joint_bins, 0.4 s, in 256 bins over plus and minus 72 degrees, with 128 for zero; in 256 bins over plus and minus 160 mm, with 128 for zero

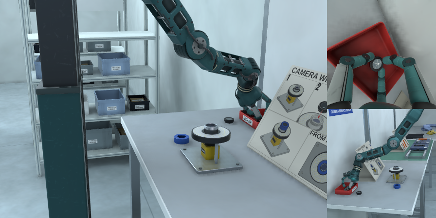R joints -20 31 44 36 -58 45, 607 228 28, 61 9 -79, 51 -81 30, 30, tips 0 -29 152, 10 6 146, -26 15 152. Torso joints 774. Base. Camera -17 -1088 481, 16 94 -29, 99 -17 0

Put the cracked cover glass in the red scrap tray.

128 126 134 126 124 131 68 128 122 129 133 131 129 123 131 129 128 128 128 128
